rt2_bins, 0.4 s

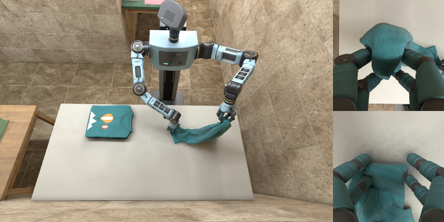R 493 16 21, -1 0 -100, -86 51 0, 50, tips 19 -33 131, 19 33 131, -19 33 131, -19 -33 131. L 571 295 370, 50 0 -87, -1 -100 0, 1, tips 19 5 130, 19 -12 131, -19 -2 131, -19 6 131. Base. Camera 884 -81 1226, -40 4 -91, 1 100 3

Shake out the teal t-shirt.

0 127 128 120 128 128 128 141 128 128 128 128 128 128 128 128 128 128 128 128 128 128 128 128 128 128 255 128 128 128 128 128 128 128 128 128 128 128 128 128 128 128
